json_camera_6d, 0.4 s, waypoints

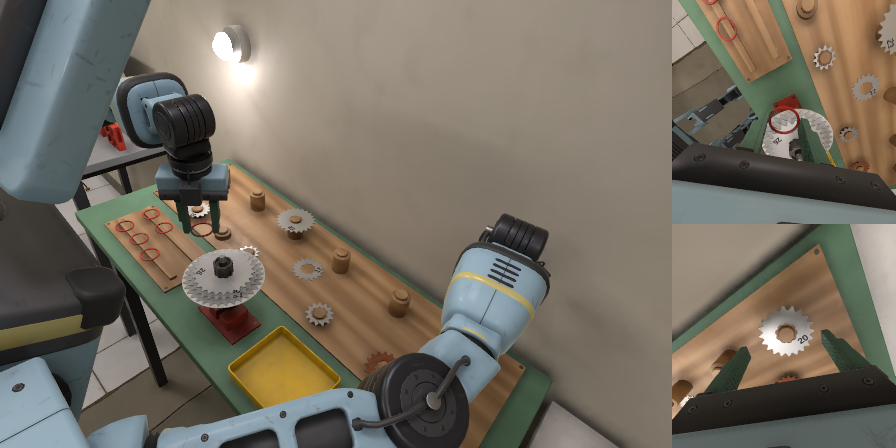R 246 188 704, -11 77 62, 45 60 -66, 99. L -252 3 718, -9 78 62, 99 0 15, 41. Base. Camera 652, 10 -78 -62
{"right": {"position": [0.246, 0.188, 0.704], "rotation": [0.887, -0.206, 0.412, 0.448, 0.599, -0.663], "gripper": 0.099}, "left": {"position": [-0.252, 0.003, 0.718], "rotation": [-0.118, -0.626, 0.770, 0.989, -0.002, 0.151], "gripper": 0.041}, "base": [0.000, 0.000, 0.000]}

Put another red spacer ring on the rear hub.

{"right": {"position": [0.247, 0.189, 0.704], "rotation": [0.885, -0.213, 0.415, 0.453, 0.606, -0.654], "gripper": 0.099}, "left": {"position": [-0.204, 0.038, 0.673], "rotation": [-0.030, -0.624, 0.781, 0.995, 0.056, 0.083], "gripper": 0.028}, "base": [0.000, 0.000, 0.000]}
